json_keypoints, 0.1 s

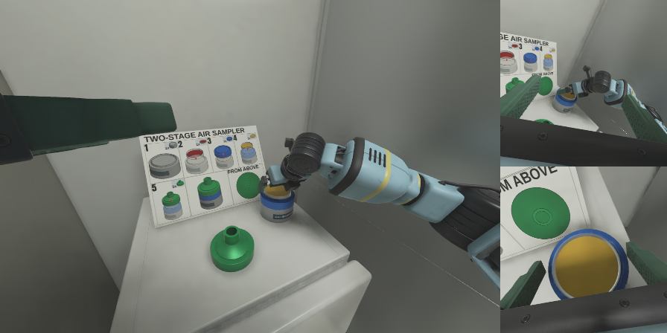R 665 -251 957, 63 -1 -78, 0 -100 1, 110. L 409 44 1215, 70 -71 -7, -68 -70 22, 110. Base. Camera 232 -27 1246, 87 -26 -41, -29 -96 0
{"right": {"points": [589.6, -250.1, 1050.1, 664.7, -186.0, 955.9, 665.3, -315.9, 957.6]}, "left": {"points": [324.9, 129.5, 1223.5, 364.7, -0.9, 1229.4, 453.4, 89.6, 1200.6]}, "base": [0.0, 0.0, 0.000]}

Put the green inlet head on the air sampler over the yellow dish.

{"right": {"points": [585.0, -249.3, 1063.0, 660.3, -185.1, 968.9, 660.9, -315.1, 970.6]}, "left": {"points": [325.0, 129.5, 1223.4, 364.7, -0.9, 1229.3, 453.5, 89.6, 1200.5]}, "base": [0.0, -0.2, 0.000]}
